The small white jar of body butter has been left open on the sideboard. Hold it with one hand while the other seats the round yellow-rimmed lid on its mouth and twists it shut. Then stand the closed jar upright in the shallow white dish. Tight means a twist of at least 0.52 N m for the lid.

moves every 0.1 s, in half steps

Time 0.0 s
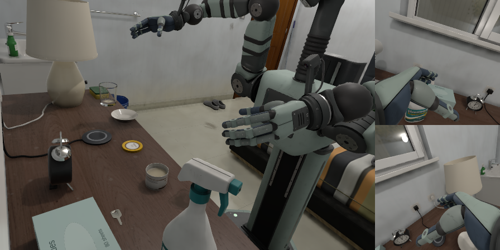C526 R471528466468542415407505538081t513490603i518589604m503590605r489590602e560496463 L529544350417539540545504589080t513510603i518411604m503411605r489410602e645536336

R500500502 L500498502
R500502502
R498510500506498499500
R491526497514494496500e486500504
R485546494521488495500e480500511
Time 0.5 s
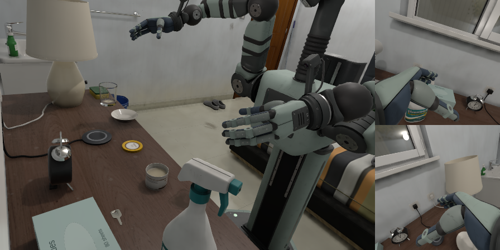C526 R470530465470546417407504536081t513490603i518589604m503590605r489590602e559496463 L529543350417538540545504589080t513510603i518411604m503411605r489410602e645536336

R480566491529482491500e470500515
R480582487537476490500e462502514
R481594483543468489500e456504517
R485606480547460489500e449508520 L503500504
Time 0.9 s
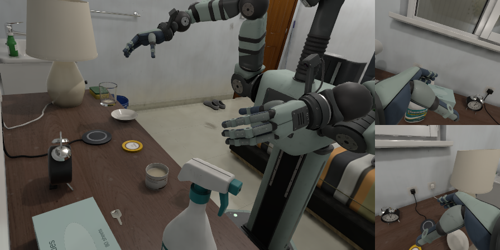C526 R466547462487568427402503520081t513490603i518589604m503590605r489590602e552497466 L529544350417538540545504589080t513510603i518411604m503411605r489410602e645536336

R488614478549452490500e445510523
R494618473549444490500e441514525
R499618470547436493500e440518528
R507612467544430495500e438522528
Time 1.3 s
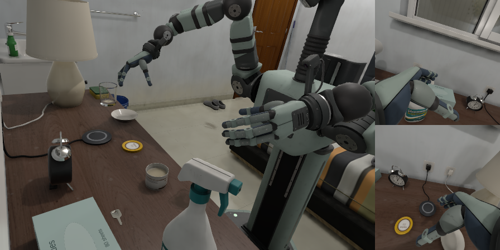C526 R465573458516589456402509483081t513490603i518589604m503590605r489590602e540499472 L529544350417539540545504589080t513510603i518411604m503411605r489410602e645537336

R513604464538426498500e436524530
R516592461530422499500e439528534
R517582457524420500500e437534536
R516566457517420503500e441536538
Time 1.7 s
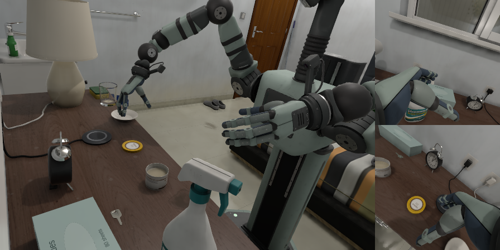C526 R468593450531595492425520437081t513490603i518589604m503590605r489590602e527505479 L529544350417539540545504589080t513510603i518411604m503411605r489410602e645537336

R515550455509420505500e445536537
R516536457503424506500e451538536
R512522460497430509500e455540537
R508510462491436509500e461538536
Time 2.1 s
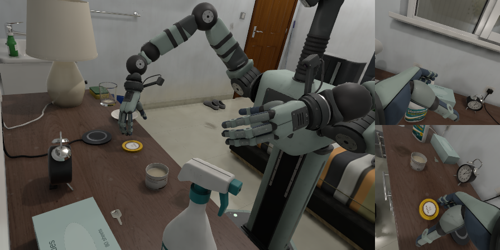C526 R471602442526596512467520408081t513490603i518589604m503590605r489590602e517512487 L529544350417539540545504589080t513510603i518411604m503411605r489410602e645537336

R505500467487442508500e465538534
R504494473485448508500e468536531
R501488480485454508500e474532528
R499484484485462508500e480528525
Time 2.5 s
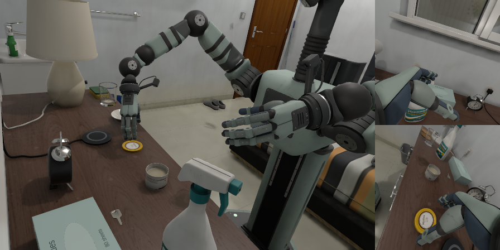C526 R471601436516598511504510401081t513490603i518589604m503590605r489590602e511519494 L529544350417539540545504589080t513510603i518411604m503411605r489410602e645536336

R500484488485470506500e483526521
R499484492486476504500e486522516
R499488496490482504500e490516512
R500492498492490503500e493512507
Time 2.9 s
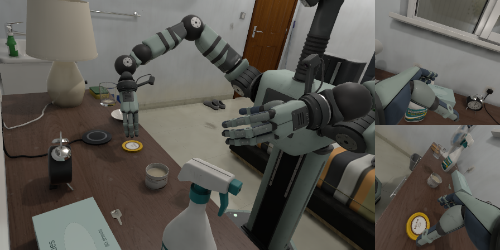C526 R470598433511599504522501402081t513490603i518589604m503590605r489590602e508523498 L529544350417539540545504589080t513510603i518411604m503411605r489410602e645536336

R500496500496496503500e496506503
R502496500
hold
hold
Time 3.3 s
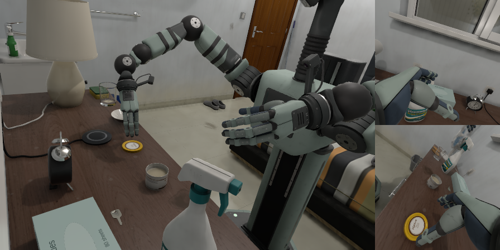C526 R470598433510599503524500403081t513490603i518589604m503590605r489590602e508524499 L529544350417539540545504589080t513510603i518411604m503411605r489410602e645536336

hold
hold
hold
R503498504
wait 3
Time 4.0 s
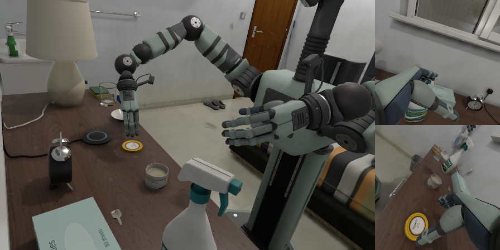C526 R470598433510599503524500403081t513490603i518589604m503590605r489590602e508523499 L529544350417539540545504589080t513510603i518411604m503411605r489410602e645536336

L497512507500502502500
L492530513500504502500
L484560525501508504500
L477580534501512504500
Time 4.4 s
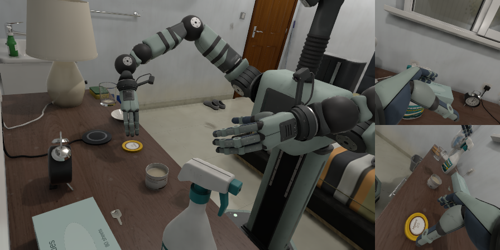C526 R470598433510599503524500403081t513490603i518589604m503590605r489590602e508523499 L526552354418537544549505587080t513510603i518411604m503411605r489410602e644539334

L474592539501514506500
L472596543503514506500
L474598543503514506500
L472598543501514506500
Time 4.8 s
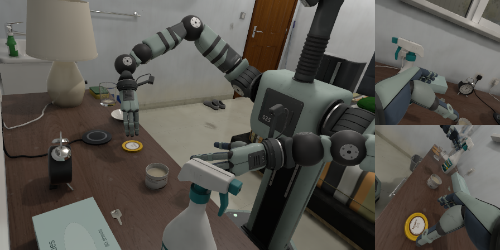C526 R470598433510599503524500403081t513490603i518589604m503590605r489590602e508523499 L520573362422534552557506582080t513510603i518411604m503411605r489410602e637546331

L472598541501514508500
L472598541501514508500e439562487
L474594539503512508500e434564494
L473586537503512506500e437560498
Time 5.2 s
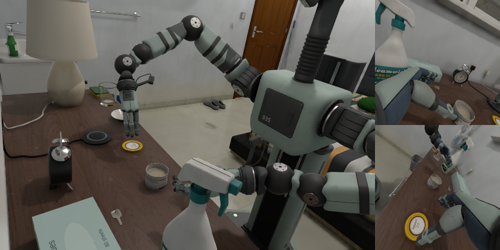C526 R470598433510599503524500403081t513490603i518589604m503590605r489590602e508523499 L514591370425530559563507577080t513510603i518411604m503411605r489410602e625558329

L480568529501510504500
L487544520501506504500
L496520511
L501504504500502502500
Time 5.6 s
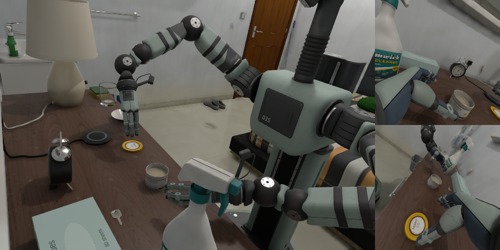C526 R470598433510599503524500403081t513490603i518589604m503590605r489590602e508523499 L511601374427528563567508574080t513510603i518411604m503411605r489410602e618565329

hold
hold
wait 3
L502496502
hold
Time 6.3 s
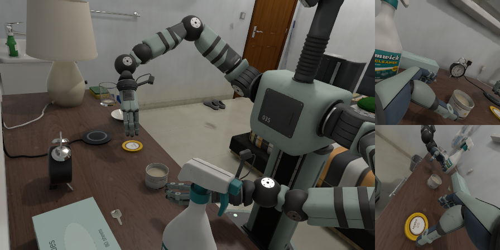C526 R470598433510599503524500403081t513490603i518589604m503590605r489590602e508524499 L511601374428527563567509573080t513510603i518411604m503411605r489410602e618565329

hold
hold
R502508502 L497508507
R503518504 L490516514
R503530506 L479526523
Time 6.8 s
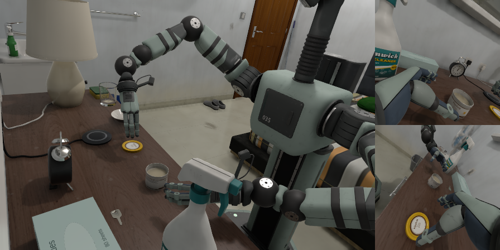C526 R470600433510599503524500403081t513490603i518589604m503590605r489590602e508524499 L510603375428527563567509573080t513510603i518411604m503411605r489410602e616566329

R501538508 L474532530
R503542508 L473536533
R503542508 L471532533
R503536506 L470522531
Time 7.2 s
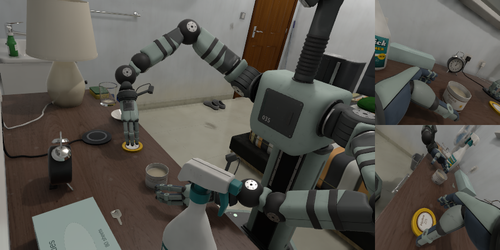C526 R470608435510599503524500403081t513490603i518589604m503590605r489590602e506527498 L504610382428527563568509573080t513510603i518411604m503411605r489410602e606571332

R503532504 L470514531
R502526502 L470510529
R502524502 L472510527
R502520500 L477510522
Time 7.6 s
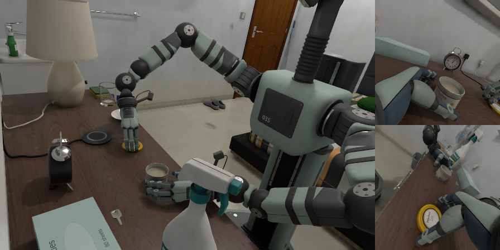C526 R470614435510599502524500403081t513490603i518589604m503590605r489590602e504530497 L497613388428527563568509573080t513510603i518411604m503411605r489410602e597574336

R502516500 L484508517
R504508499 L491506509
R504504499 L495504507
hold
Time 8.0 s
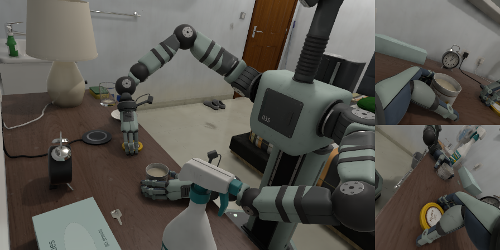C526 R470617435510599502524500403081t513490603i518589604m503590605r489590602e504532497 L494614390428527563567509573080t513510603i518411604m503411605r490410602e593576338

hold
R502500502
hold
hold
R502500500
hold
L504500499
hold
Lr499500500
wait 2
Rt500503501i500497501m500496500r500497500 Lt500497501i500503501m500503500r500504500
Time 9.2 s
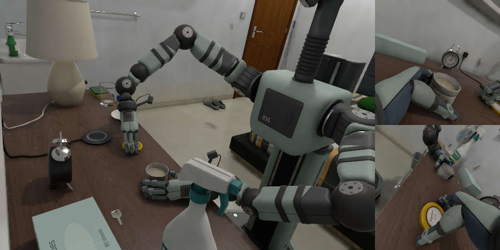C526 R470617435510599502524500403081t513490603i518589604m503590605r489590602e503532497 L495614391428527563567509573080t513510603i518411604m503411605r490410602e593576338

Rt500505501i500495501m500494500r500495500 Lt500496501i500505501m500505500r500505500
Rr500495500 Lt500496501m500505500r500505500
Rt500504500i500495500m500494500r500495500 Lt500495500i500505500m500505500r499505500
Rt500505500i500495500m500494501r500495500 Lt500494500i500505500m500505500r499506500
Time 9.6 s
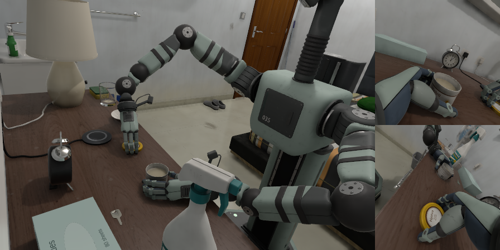C526 R470617435510599502524500403077t513495604i518583605m503586605r490584602e503532497 L495614390428527563567509573076t513505604i518417605m503416605r490415602e593576338

Rt500505500i500495500m500493501r500495500 Li500505500m500505500r499506500
Rt500506500i500495500r500495500 Lt500495500i500505500m500505500r499506500
Rt500505500i500495500m500494500r500495500 Lt500494500i500505500m500505500r499506500
Rt500501500i500501500r500495500 Lt500494500i500505500m500505500r499506501
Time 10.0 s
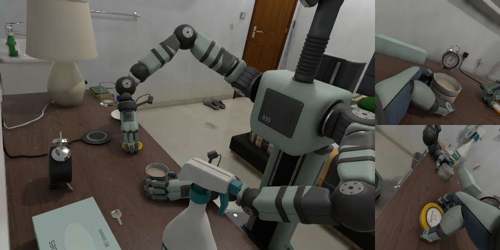C526 R470617435510599502524500403067t513500604i518578605m503581605r490577602e503532497 L495614390428527563567509573061t513498604i518424605m503423605r490421602e593576338

Ri500501500m500495500r500495500 Lt500494500i500505500m500505500r499506501
Rm500494500r500501500 Lt499500500i500499500m500505500r499506500
Rr500501500 Li500499500m500505500r499505500
Rt500510501i500495501m500498501r500499500 Lt500490500i500505500m500502500r499506500
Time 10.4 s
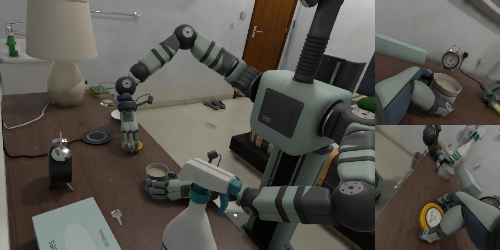C526 R470617435510599502524500403068t513499604i518579605m504579605r489577602e503532497 L495614390427527563567509573059t512498604i518424605m503427605r490425602e593576338

Rt501529498i500485500m500493500r500497500 Lt502471496i500516499m500506499
Rt502544492i499476498m500487499r500494500 Lt504456489i500524497m500511498
Rt503548489i499474498m500484499r500492500 Lt504454486i499527496m500514497
R502496500t503547488i499473497m500482498r501492500 L502498500t504454485i499529495m500517497r499506500
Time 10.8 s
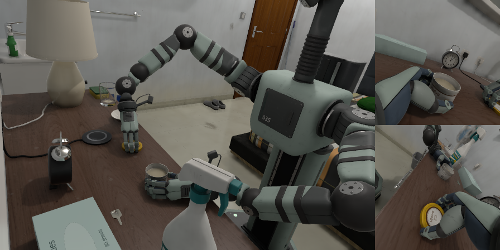C526 R470617435510599502524500403063t514503605i518577606m503579605r489576602e503532497 L495614390427527563567509573055t513493604i517425605m503426605r491427602e593576338

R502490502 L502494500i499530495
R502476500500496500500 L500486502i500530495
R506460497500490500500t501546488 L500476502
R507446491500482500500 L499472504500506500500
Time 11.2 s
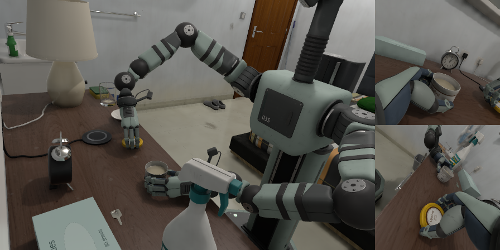C526 R471611435510599503528500404062t514503605i518576606m503579605r489576602e504530497 L494611391428527564568509573055t513493605i517425605m503427605r489428602e594574338

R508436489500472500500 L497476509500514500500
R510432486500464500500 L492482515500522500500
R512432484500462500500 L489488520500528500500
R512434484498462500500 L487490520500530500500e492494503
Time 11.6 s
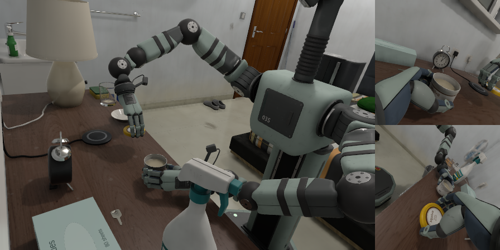C526 R472598432509599505551500414062t514503605i518576606m503579605r489576602e506526493 L492608394440528575579509561055t513493605i517425605m503427605r489428602e593570338

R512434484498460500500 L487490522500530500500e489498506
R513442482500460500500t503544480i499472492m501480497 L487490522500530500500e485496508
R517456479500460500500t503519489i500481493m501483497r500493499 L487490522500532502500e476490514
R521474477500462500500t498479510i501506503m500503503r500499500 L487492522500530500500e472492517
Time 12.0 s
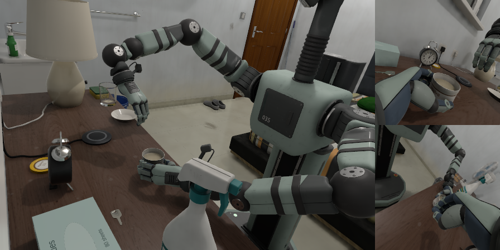C526 R475587428507599507574500432000t515546595i518551603m504553602r490566602e506526487 L490607399458528586591509542055t513493605i517425605m503427605r489428602e590569339

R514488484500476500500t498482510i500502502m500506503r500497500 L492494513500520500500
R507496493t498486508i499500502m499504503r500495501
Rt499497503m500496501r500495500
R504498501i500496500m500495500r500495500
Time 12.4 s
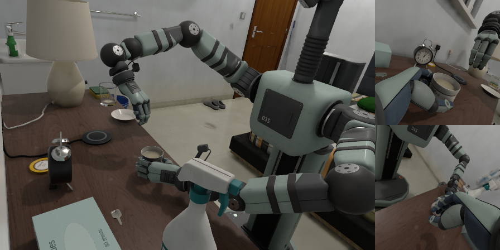C526 R476587426506599508578500438011t513530604i518551605m503557606r490562602e506527483 L489607401463528589593509536055t513493605i517425605m503427605r489428602e588568340

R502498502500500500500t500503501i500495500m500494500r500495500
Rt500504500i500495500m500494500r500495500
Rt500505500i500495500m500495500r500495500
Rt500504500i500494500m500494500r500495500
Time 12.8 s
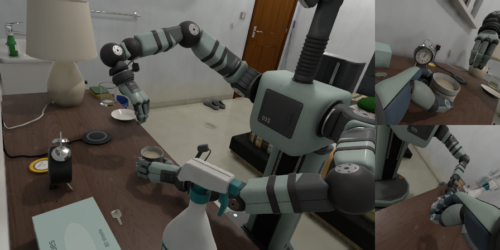C526 R475587426507599508578500438001t513535605i518545606m504551606r490556602e506527483 L489607401463528589593509536055t513493605i517425605m503427605r489428602e588568340

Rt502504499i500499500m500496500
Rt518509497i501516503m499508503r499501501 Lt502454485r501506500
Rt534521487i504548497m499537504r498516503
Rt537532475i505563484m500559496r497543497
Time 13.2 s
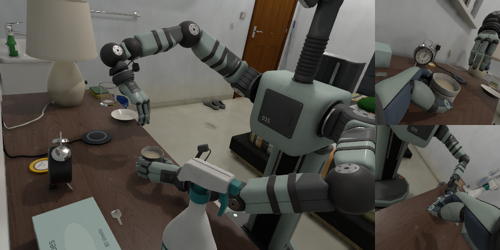C526 R475587426507599508578500438013t539548599i520576608m502571611r489564605e506527483 L489607401463528589593509536055t511493605i517426605m503427605r490428602e588568340

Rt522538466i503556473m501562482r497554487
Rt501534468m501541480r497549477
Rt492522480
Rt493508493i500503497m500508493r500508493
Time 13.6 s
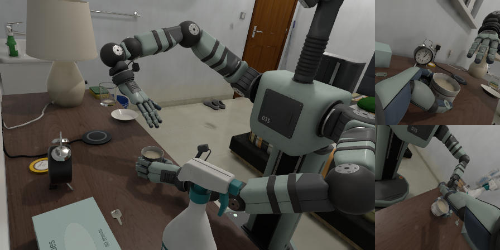C526 R475587426507599508578500438022t549586563i522617586m503623591r485619584e506527483 L489607401463528589593509536055t511493604i517426605m503427605r490428602e588568340

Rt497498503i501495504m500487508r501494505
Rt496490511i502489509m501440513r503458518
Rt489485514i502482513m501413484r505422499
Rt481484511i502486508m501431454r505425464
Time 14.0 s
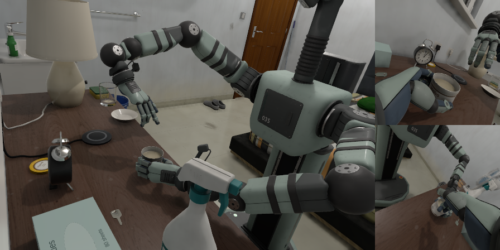C526 R475587426507599508578500438000t540575576i524600599m504548593r489556597e506527483 L489607401463528589593509536055t511493604i517426605m503427605r490428602e588568340

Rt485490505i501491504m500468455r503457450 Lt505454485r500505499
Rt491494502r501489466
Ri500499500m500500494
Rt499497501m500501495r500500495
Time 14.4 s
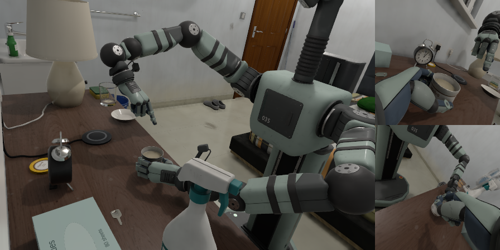C526 R475587426507599508578500438000t528567579i524591603m504533557r491531553e506527483 L489607401463528589593509536055t512493605i517425605m503427605r490428602e588568340

R500500500500504500500t500498500r500500496
R494500499498510502500t500499500
R483504497496522503500i500503498
R469506495496538503500i500503498
